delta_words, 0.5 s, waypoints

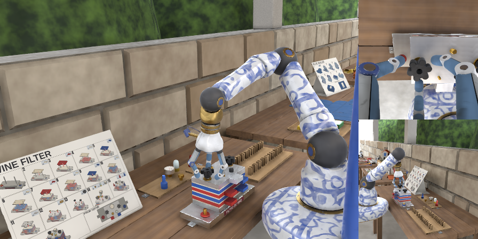R 68 480 1029, -7 99 10, 93 3 37, 54, tips 0 -36 146, 31 16 146, -29 19 146. Base. Camera 630, -1 28 96, 100 5 0

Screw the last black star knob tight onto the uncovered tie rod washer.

R left 1 up 4 away 3 tipnear 5 ccw 4 tipright 4 close 1t500501500i500501500m499499500 B500500500
